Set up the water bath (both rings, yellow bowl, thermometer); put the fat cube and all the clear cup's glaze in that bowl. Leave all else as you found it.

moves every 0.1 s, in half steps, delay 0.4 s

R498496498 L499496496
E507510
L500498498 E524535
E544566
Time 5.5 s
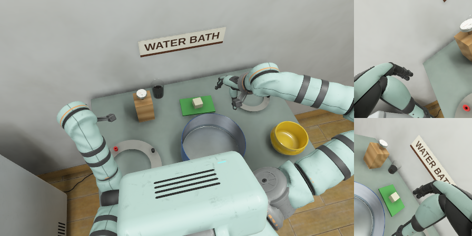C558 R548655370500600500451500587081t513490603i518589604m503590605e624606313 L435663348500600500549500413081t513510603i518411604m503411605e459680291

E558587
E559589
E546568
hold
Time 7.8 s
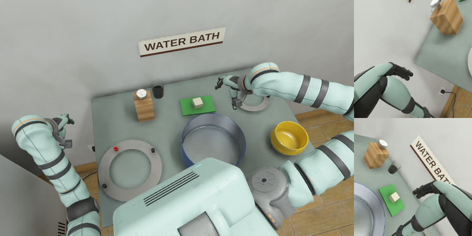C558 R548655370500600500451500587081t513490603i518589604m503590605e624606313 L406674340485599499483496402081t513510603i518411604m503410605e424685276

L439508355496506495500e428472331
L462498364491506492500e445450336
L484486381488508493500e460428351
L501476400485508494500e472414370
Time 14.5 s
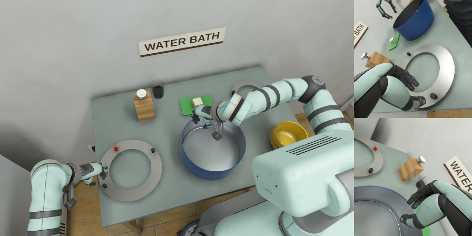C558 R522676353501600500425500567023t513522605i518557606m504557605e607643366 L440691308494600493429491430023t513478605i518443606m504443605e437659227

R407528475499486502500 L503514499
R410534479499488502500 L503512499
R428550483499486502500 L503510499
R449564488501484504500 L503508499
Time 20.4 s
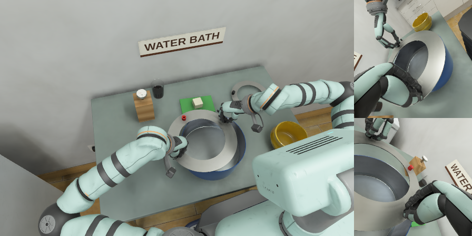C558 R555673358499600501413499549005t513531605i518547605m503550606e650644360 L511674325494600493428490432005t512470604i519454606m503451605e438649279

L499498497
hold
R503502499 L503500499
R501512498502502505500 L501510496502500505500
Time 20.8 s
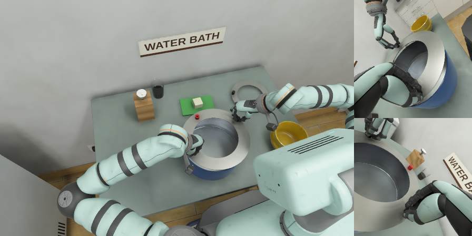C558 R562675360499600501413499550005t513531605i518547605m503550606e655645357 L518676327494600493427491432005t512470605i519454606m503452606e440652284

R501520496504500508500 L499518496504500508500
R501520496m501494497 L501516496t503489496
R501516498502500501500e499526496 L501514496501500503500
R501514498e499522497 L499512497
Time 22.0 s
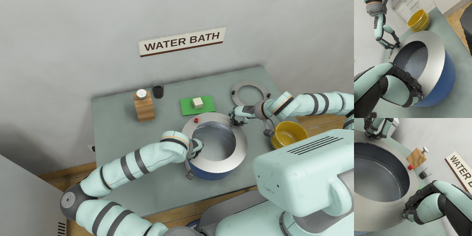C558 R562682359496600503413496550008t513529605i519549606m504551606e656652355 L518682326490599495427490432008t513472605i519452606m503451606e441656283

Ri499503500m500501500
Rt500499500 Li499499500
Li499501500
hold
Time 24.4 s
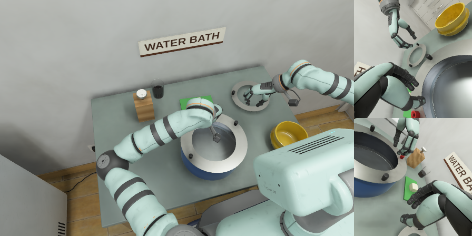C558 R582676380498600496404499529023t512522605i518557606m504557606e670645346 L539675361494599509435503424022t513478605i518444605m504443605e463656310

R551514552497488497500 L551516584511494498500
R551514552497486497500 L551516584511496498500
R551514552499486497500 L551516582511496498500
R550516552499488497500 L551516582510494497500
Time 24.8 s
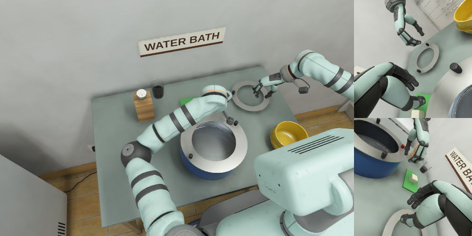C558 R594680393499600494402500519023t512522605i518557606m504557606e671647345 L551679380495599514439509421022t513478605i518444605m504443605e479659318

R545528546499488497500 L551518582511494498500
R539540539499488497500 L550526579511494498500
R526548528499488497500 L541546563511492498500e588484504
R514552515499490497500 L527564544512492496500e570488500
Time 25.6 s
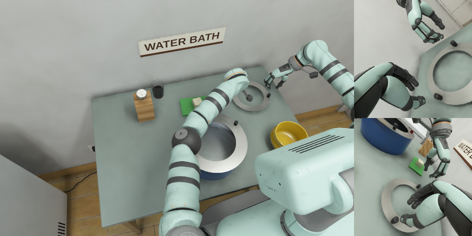C558 R612696412502599489400502500023t512522605i518557606m504557606e661655352 L573693414497597526446520418022t513478605i518444605m504443605e516654325

hold
hold
hold
hold
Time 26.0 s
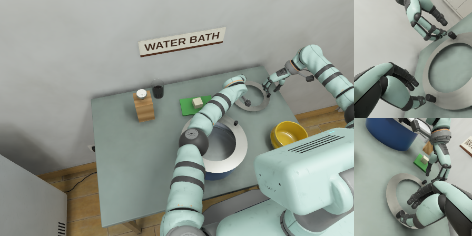C558 R613700412503599489400503498023t512522605i518557606m504557606e660657352 L573700416497596529447523418022t513478605i518444605m504443605e518655325

R497496497 L496496492
R497494497 L494496492
R498494495
hold
hold
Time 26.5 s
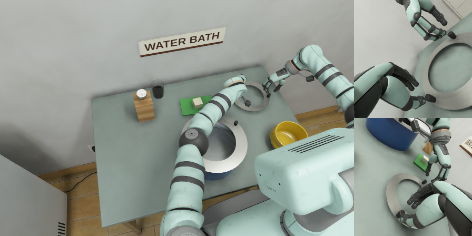C558 R613700412503599489400503498023t512522605i518557606m504557606e660657352 L573700416497596529447523418022t513478605i518444605m504443605e517655325

R499512497 L500512494500498500500
R499528497t500505500i500495500m500497500 L499528496t500496500i500503500m500502500e520502497
R499532496499500497500t500507500i500493500m500494500 L498532495t500494500i500505500m500505500e520498498
R499528496t500507500i500493500 L498526495t500494500i500505500e518500496
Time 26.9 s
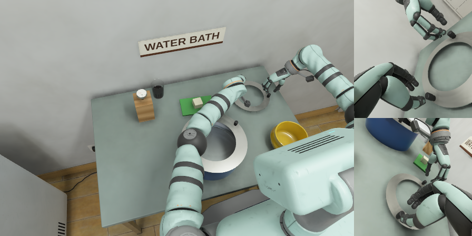C558 R612700412503599489400503498023t512522605i518557606m504557606e660657352 L573700415497596529447523418022t513478605i518444605m504443605e517655325

R499514496t500506499i500493499m500494499 L498514493t500495500i500505500m500505500e514504496
Rt500501499i500493499m500494499 Lt500500499i500505500m500505500e509502499
R499496497i500498500m500495500 Lt500501500i500505500m500505500
Ri500499499m500498500 L498496495i500506500m500499500
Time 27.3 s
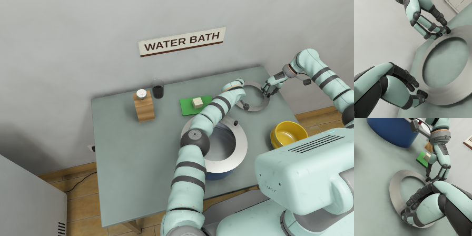C558 R613707412504599489400504498012t513527605i518551606m504552606e658660352 L573707415497596529448523418014t513473605i518448605m504447605e520656324

Rt501506499i500496499m500501500 Lt500495499i500502499m500500499
Rt501511498i499493498m500500499 Lt500490497i500503498m500501499
Rt501510498m500499499 Lt500490497m500503499
Rm500497499 Lt500493498m500502499
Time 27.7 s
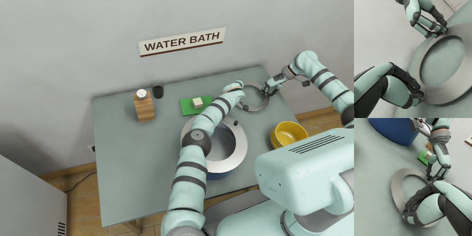C558 R613707412504599489400504498009t512526605i518548606m504548606e658661352 L573707415497596529448523418010t513474605i518452606m504450606e520656324

Ri500492497 Lm500503499
hold
R498492495t501509497 L496492492t501494498i499503499
R493474489 L492472487e473482510
R490450481t501510497 L488448481e450466514
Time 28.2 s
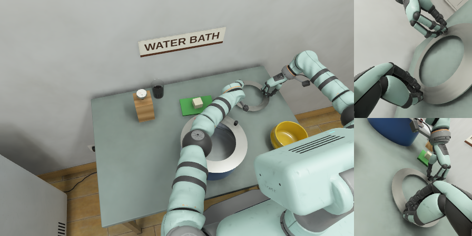C558 R613707412504599489400504498007t512529605i518548606m503548605e658661352 L573708415496596529448523418007t513471604i518453605m503450605e520656324

R484424473t502510497m500497498 L480424472t501492498i500504498m500504498e436456513
R478406467500502500500t502511497i499492497 L476406466499502497500i500505498e433450508
R477398464m500496498 L474398465499504497500t501491497i499506498m500505498e439446504
R475398462499502502500 L474398465e445454500
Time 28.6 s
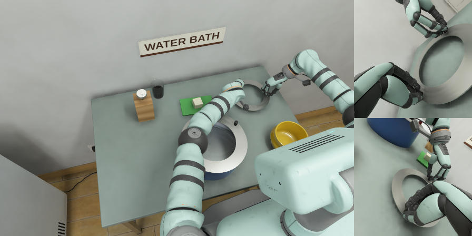C558 R611703410504599489400504498006t512529605i519547606m503548605e661658351 L572702414496596529448523418007t513470604i518452605m503450605e514652326

R469408455497504501500 L468404459500504500500e442462496
R462418446498504499500 L461416450i500505498e432462489
R451440429500506500500 L451440436500504500500
R443466416499506502500 L442464424500506500500
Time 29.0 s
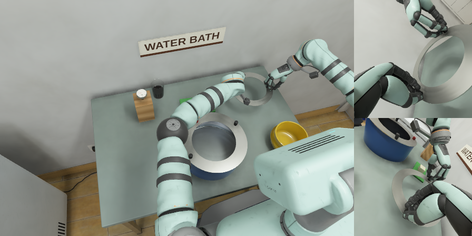C558 R606682403504599489400504499006t512530605i519547606m503549605e666648350 L567682407498596529447524419006t513470604i517453605m503450605e499641327

R439482410499506502500 L437482420498508499500
R437492410497506501500 L437492420497508501500
R438496412497508501500 L437496420497508501500
R438498412499508502500 L439498421498508499500
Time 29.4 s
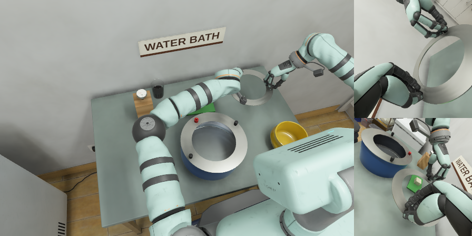C558 R596669389504599489400504503006t512530605i519547606m503549605e669642347 L556670394499595530444524421006t513470604i518453605m503450605e481634322

R437498410500506500500 L439498421500506500500
R437496410498506499500 L437496420499506502500
R437496410497506501500 L437496420497508501500
R436496411499506502500e451510536 L437498420498508499500
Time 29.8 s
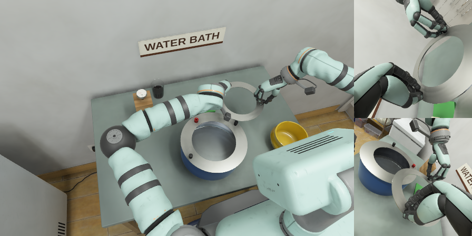C558 R583669370503599489400504509006t512530605i519547606m503549605e670640347 L543669377501595530439524424006t513470604i518453605m503450605e463634312

R438496412499508502500 L438498423500506500500
R442498418499508502500 L445500427500506500500
R459512441 L461512448
R477522464 L477520470497504501500
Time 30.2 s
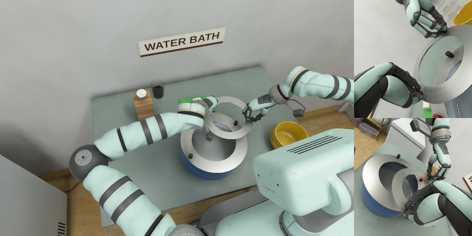C558 R569669351503599489401504514006t512530605i519547606m503549605e662640353 L530669360502595530435524427006t513470604i518453605m503450605e447633297

R491514484 L492514487t499492498m501505498
Ri498491497m501495498
R503498499
L501496498
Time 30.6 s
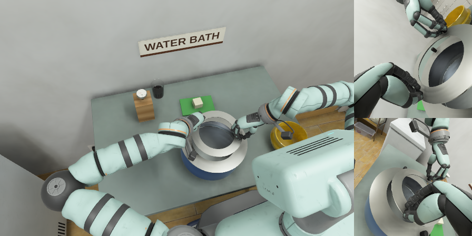C558 R559672338502599489402504517006t512530605i519547606m503549605e651642359 L521672349503595530433524430006t513470604i518453605m503450605e440633284

R501500498 L501500498
R501516498496502501500 L501514498497500501500
R503530499492502504500 L501528498492500504500
R503530499494500504500 L503528499
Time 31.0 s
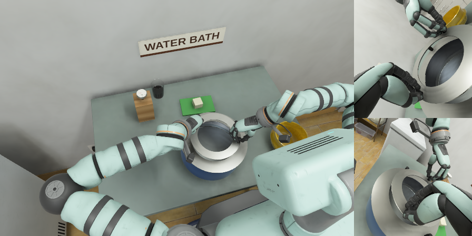C558 R559672338502599488402504517006t512530605i518547606m503549605e651642359 L521673348503596529433523430006t513470604i518453605m504450605e439633283

R503524497 L503520499
R501518496 L501516496499500502500
R501514496t502508497i499494497m501496498 L499514497t500493498i499503499m500504498
R501508498t501503499i500498499m500499499 L499508497t500498499i500501499m500501499
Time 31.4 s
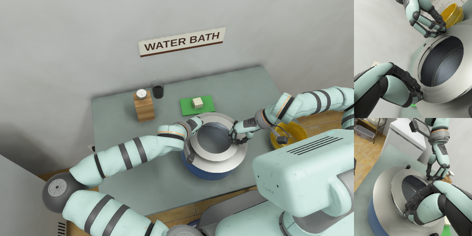C558 R559678338500599485402503517006t512530605i518547606m503549605e653648358 L521678349501597526432520429006t513470604i518453605m504450605e440635285

R501502498t500499500i500501500m500501500 L501502498t500501500i500499500m500499500
Rt500499500i500501500m500501500 Lt500502500i500499500m500499500
Rt500498500i500502500m500502500 Lt500502500i500498500m500498500
Rt500497500i500502500m500502500 Lt500503500i500498500m500498500
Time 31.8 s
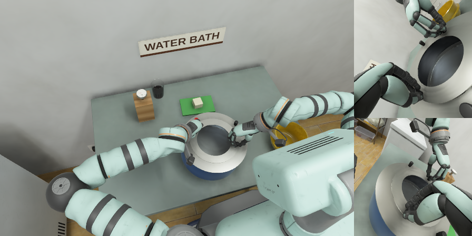C558 R559682337500599484402502517007t512529604i518548606m503549605e653650357 L521682348501597525432519429007t513470604i518452605m503449605e440638285

Rt500495500i500507500m500505500 Lt500503500i500497500m500497500
Rt500497500m500505500 Lm500498500
Rt501498500i500504499m500502500 Lt500502500i500497500
hold
Li500498500
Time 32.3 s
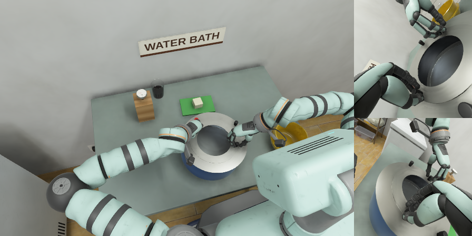C558 R559682337500599484402502517014t512526605i518551606m503553605e653650357 L521682348501597525432519429013t513474604i518450605m503446605e440638285

hold
Ri500499500
hold
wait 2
R501498498
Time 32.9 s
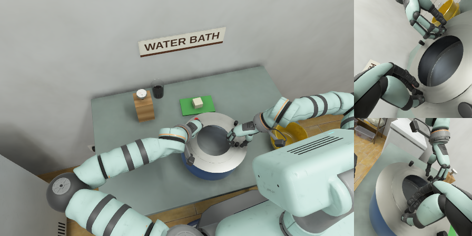C558 R559682337500599485402502517019t513524605i518554605m503555605e653650357 L521682348501597525432519429017t513475604i518446605m503445605e440638285

R503500499 L502498501
L504498501
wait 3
R501476496502498501500t500501500m500499500 L503476497500502500500e503476503
R509456499506494500500 L510454497501506503500
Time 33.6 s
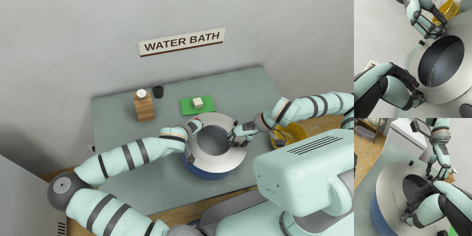C558 R560682338500599484402502517019t513524605i518554605m503555605e654651357 L521682349501597525432519429017t513475604i518446605m503445605e440638286

R530448504511490500500 L535444498500510506500
R555450511515486501500e556462469 L565450498501514509500
R577468517516486503500e581480444 L588472497501514509500
R588492521514486503500e579540433 L598496499500512506500
R592504522513488500500e573570426 L603506498500512506500
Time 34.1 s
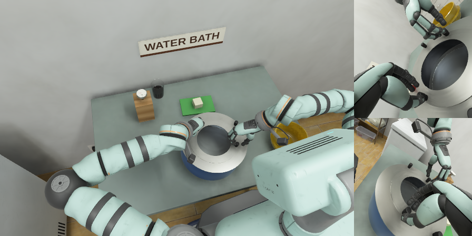C558 R561676338500599488401502514017t513524605i518554605m503554605e657644356 L523676349500597526430518431017t513475604i518446605m503445605e442631289

R594508523513490500500e573544414 L601506498502512507500
R592506522513488498500e571520408 L599506497502512505500
R591504520513488498500e554526413 L597506496502512505500
R593506520515488499500 L597506496501512504500
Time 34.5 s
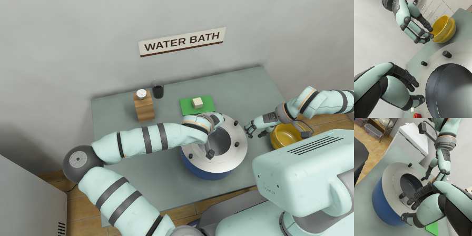C558 R578671342499600499400499504017t513525605i518554605m503554605e674649342 L542672349497597526422513439017t513475604i518446605m503445605e456629306

R592508522515488499500 L599508497501510504500
R591506524513490498500 L599506497502510505500
R592506522513490500500 L597506496502512507500
R591510520513488500500e504546442 L597506496502512505500
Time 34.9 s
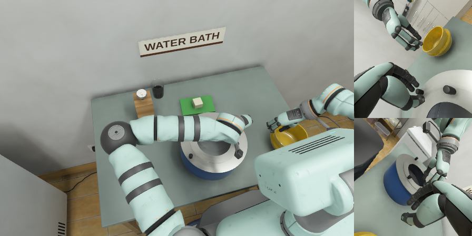C558 R598673348497600509400498495017t513525605i518554605m503554605e687656322 L564674349494596527416509446017t513475604i518446605m503445605e476629320

R587520518513488498500e499546449 L595512496501512504500
R569542514513488498500 L582530497501514504500
R547558510513490498500 L562546499502514505500
R524554504509492499500 L534546499503510503500
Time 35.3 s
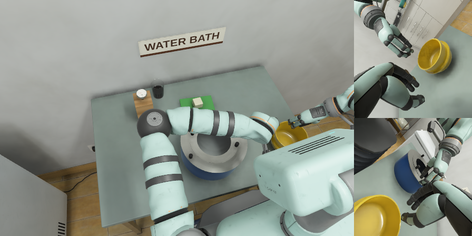C558 R619675354495598519401497486017t513525605i518554605m503554605e690667306 L586676349491596527412505453017t513475604i518446605m503445605e499628326

R507540498505496498500 L511540500501506503500
R501520498 L499522497
R499504497503500499500
hold
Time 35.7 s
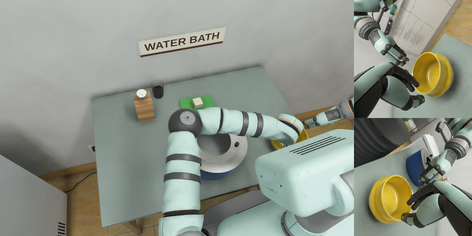C558 R632685357492596528403499477017t513525605i518554605m503554605e687678297 L603684348489595529407501462017t513475604i518446605m503445605e513634327

R499498496500500500500
hold
hold
hold
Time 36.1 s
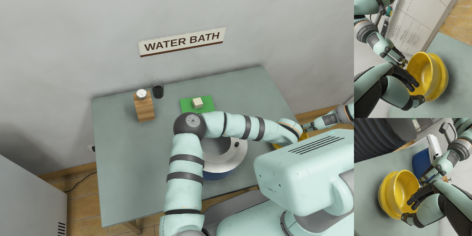C558 R632689358492595530403500475017t513525605i518554605m503554605e686680296 L604689348488595529407500464017t513475604i518446605m503445605e514636327

L496496499
hold
hold
R498496499
hold
